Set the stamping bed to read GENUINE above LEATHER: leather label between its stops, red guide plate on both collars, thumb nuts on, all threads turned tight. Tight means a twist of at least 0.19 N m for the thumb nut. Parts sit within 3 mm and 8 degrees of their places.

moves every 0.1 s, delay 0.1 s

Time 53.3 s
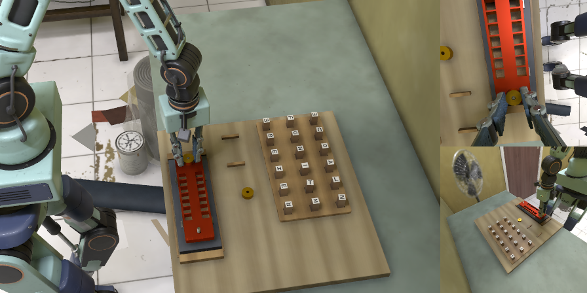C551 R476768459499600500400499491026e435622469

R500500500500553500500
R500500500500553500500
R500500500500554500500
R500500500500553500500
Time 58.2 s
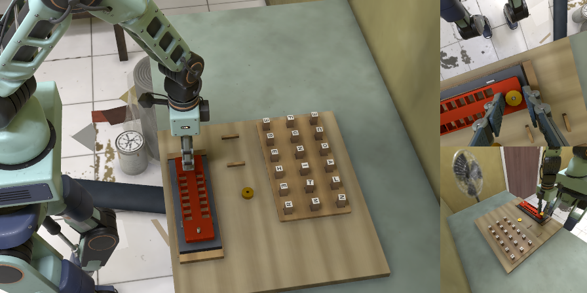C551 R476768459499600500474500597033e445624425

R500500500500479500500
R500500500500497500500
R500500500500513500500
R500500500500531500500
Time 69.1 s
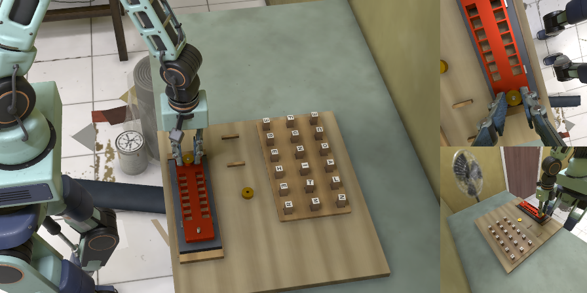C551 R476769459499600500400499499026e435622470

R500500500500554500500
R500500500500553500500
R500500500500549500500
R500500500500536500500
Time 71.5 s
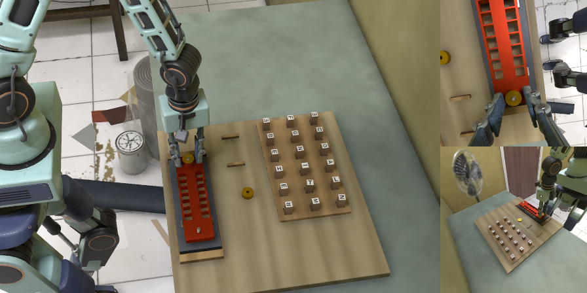C551 R476769459500600500409499458035e436621465

R500500500500447500500
R500500500500447500500
R500500500500448501500
R500500500500449501500
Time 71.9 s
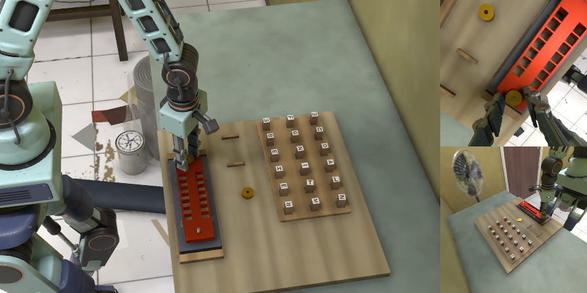C551 R476769459500600500458500409035e437620460

R500500500500447500500
R500500500500449500500
R500500500500452500465
R500500500500465500500
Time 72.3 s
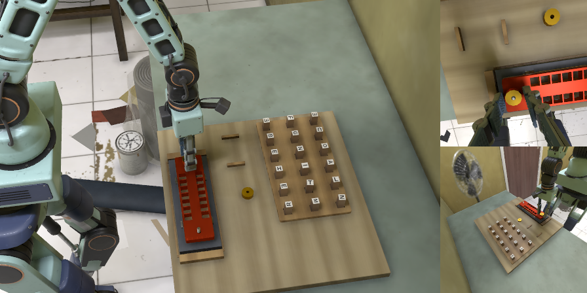C551 R476769459499600500544500410033e439620452

R500500500500480500500
R500500500500496500500
R500500500500509500500
R500500500500522500500
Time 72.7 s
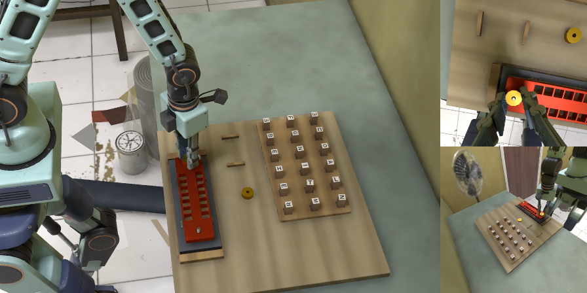C551 R476769459499600500556500417025e440620450

R500500500500533500500
R500500500500537500500
R500500500500539500500
R500500500500539500500
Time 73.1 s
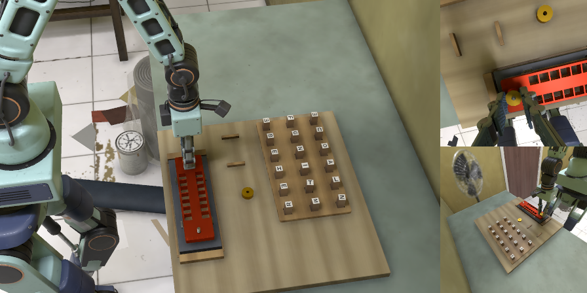C551 R476769459499600500502500400025e439620455

R500500500500535500500
R500499500500526500500
R500499500500516500500
R500499500500507500500
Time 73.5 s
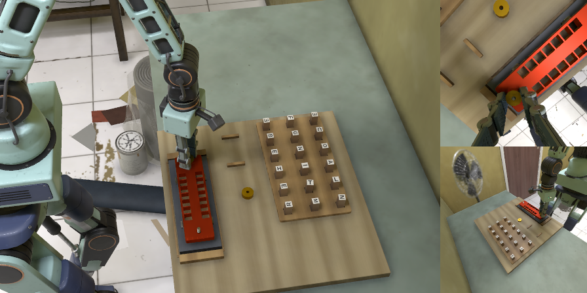C551 R476769459499600500462499407025e438620459

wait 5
R499498500
hold
hold
R499498500500505500500
R499498500500512500500
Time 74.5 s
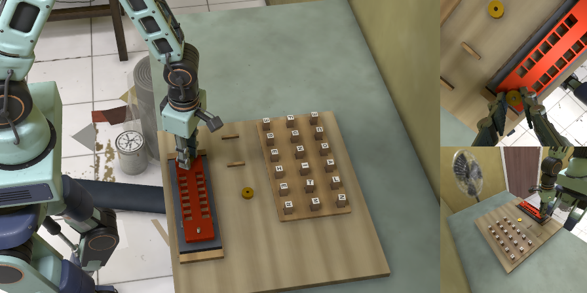C551 R476769459499600500460499408025e438620459

R499498500500523500500
R499498500500533500500
R499498500500538500500
R499499500500539500500
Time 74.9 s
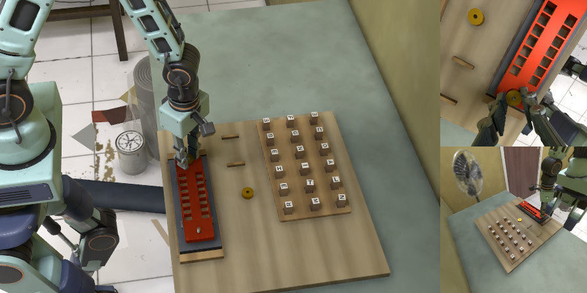C551 R476769459499600500429499429025e437621462

R499499500500541500500e495502516
R500499499500539500500
R500499498500530500500
R500499499500518500500
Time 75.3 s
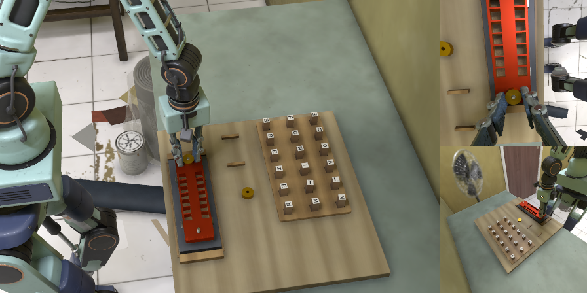C551 R476769459499600500403499477027e436622468

R499499499499509500500
hold
hold
R500499500500507500500
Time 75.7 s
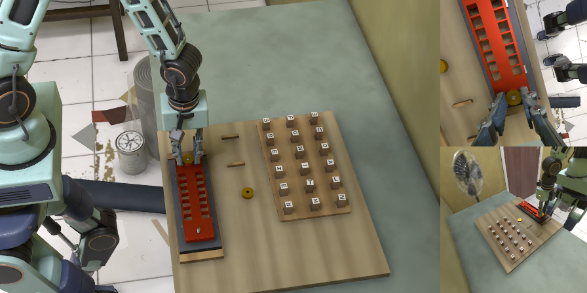C551 R476769459499600500401499488026e435622469

R500499500500515500500
R499499500500527500500
R499499499500537500500
R499499499500534500500
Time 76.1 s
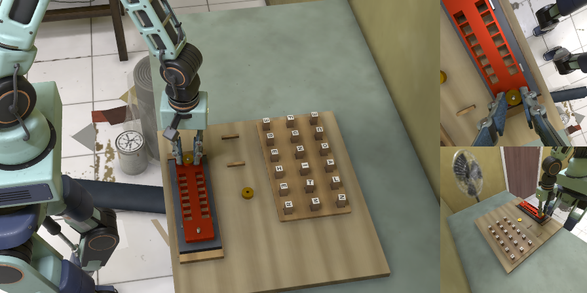C551 R476769459499600500401499517027e435623472

R499500500500522500500
R499500500500511500500
hold
R500500500500502500500
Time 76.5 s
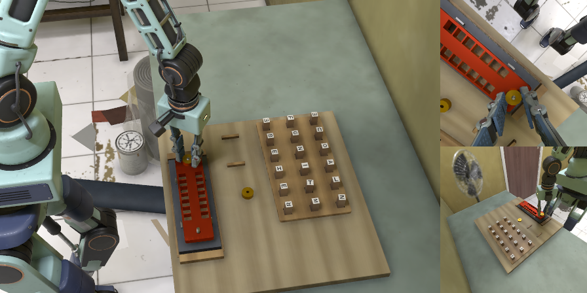C551 R476769459499600500410500543027e434623474

hold
R499500500500501500510
R499500500500501500509
hold
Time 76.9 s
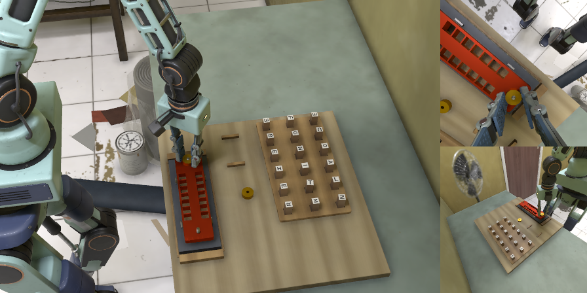C551 R476769459499600500410500544034e434623474

hold
R501499500
R501496500
R500492500
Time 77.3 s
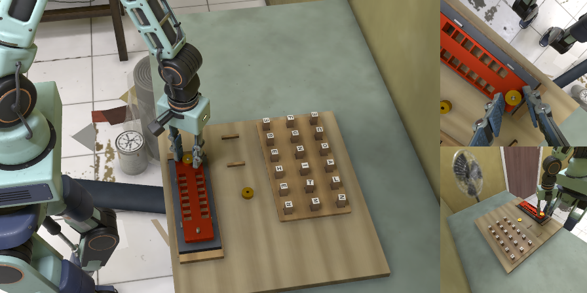C551 R476768459499600500410500544036e433623474

R500486500500499500500
R502483499500496500505
R507487497500488501500
R512495494500478501500
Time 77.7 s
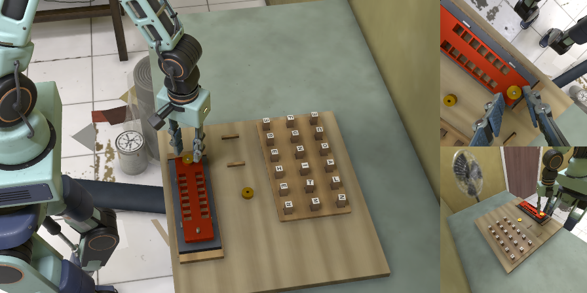C551 R477762458499600500407499536041e429620472

R519499490500466500500
R524500488500457500500
R525500487500453500500
R526500487500450500500
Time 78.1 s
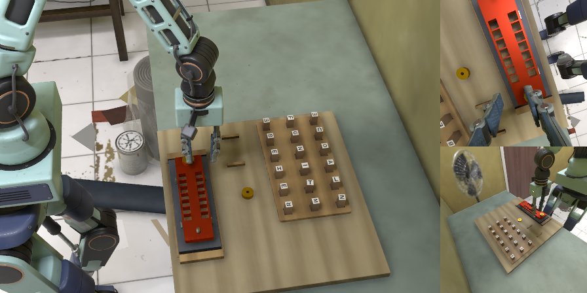C551 R487762454499600500403499475041e437621466

R526500487500452500500
R527500487500451499500
R527500486500450499500
R526500487500451500500
